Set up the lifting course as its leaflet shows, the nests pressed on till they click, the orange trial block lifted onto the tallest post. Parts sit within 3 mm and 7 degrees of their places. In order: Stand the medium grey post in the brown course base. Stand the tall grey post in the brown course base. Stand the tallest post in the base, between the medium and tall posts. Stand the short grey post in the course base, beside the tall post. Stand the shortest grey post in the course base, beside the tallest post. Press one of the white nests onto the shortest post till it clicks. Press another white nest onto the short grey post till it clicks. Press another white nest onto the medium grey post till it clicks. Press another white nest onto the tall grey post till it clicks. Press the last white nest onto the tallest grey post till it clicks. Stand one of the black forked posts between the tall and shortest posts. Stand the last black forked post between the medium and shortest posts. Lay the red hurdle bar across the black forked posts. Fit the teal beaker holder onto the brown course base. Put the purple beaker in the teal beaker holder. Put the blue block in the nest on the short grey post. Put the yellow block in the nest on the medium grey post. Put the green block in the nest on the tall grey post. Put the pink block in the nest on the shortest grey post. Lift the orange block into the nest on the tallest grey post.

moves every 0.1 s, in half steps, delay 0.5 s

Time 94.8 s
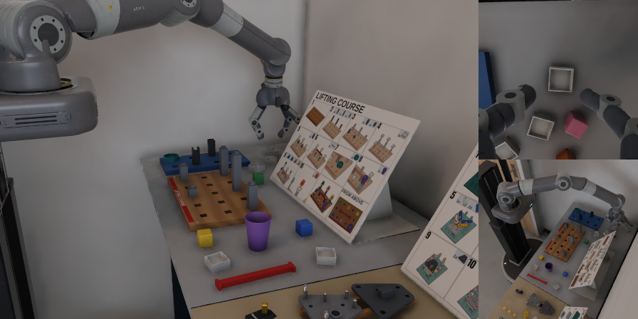C519 R524599618499598519597497522050t500462676i530623659m500536678r470625657e456492544

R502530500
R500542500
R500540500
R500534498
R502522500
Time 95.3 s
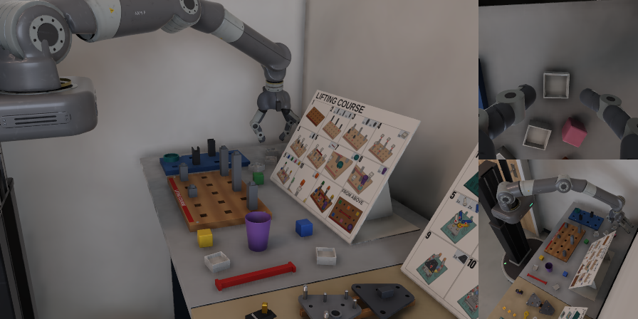C519 R525602619500598520598496521050t500462676i530623659m500536678r470625657e456496544

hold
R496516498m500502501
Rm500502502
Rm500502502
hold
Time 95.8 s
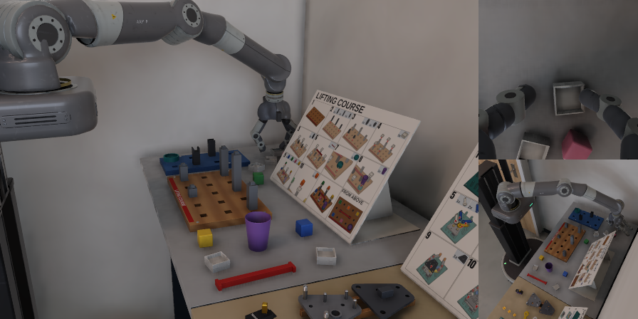C519 R525610619500598521598495521049t500462676i530623659m500535677r470625657e458504544

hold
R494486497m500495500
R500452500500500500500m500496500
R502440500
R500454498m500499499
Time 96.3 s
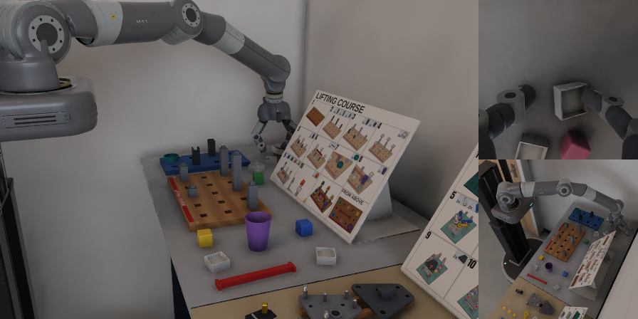C519 R526611619501598521598494521054t500462676i530623659m500540678r470625657e458504544

R500474500
hold
R500498500
hold
R500496500
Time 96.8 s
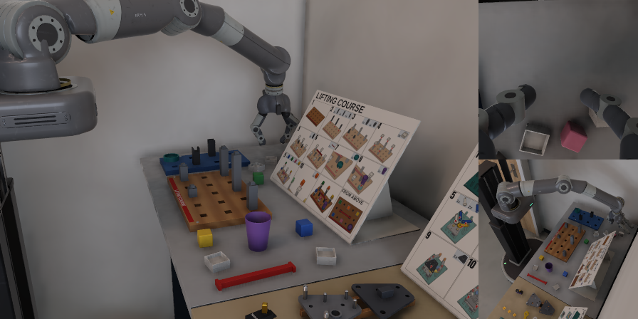C519 R525603619501598521598495521051t500462676i530623659m500536679r470625657e457498544

R494482499498498502500
R488464499496498502500
R480442498492496499500e472460513
R472426497486494497500
R468416499484492496500
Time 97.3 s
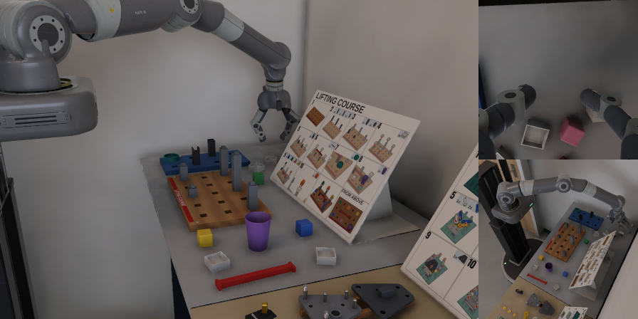C519 R525601619501598520598495521051t500462676i530623659m500536678r470625657e456496544

R468416497482492498500
R468418497484492498500
R468424497486492497500
R472442497488496499500
R480460496492498499500
